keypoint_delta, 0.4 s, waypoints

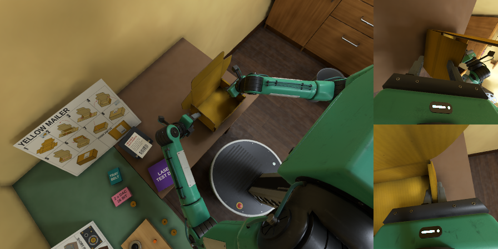R 170 866 475, -39 83 40, 69 -2 72, 9. L -8 783 262, 48 71 51, 49 -71 51, 62. Base. Camera 1694, -5 95 30, 100 6 0

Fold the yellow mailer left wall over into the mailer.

R499502498505499509497498501 L527517530503498502498504498 B500500500
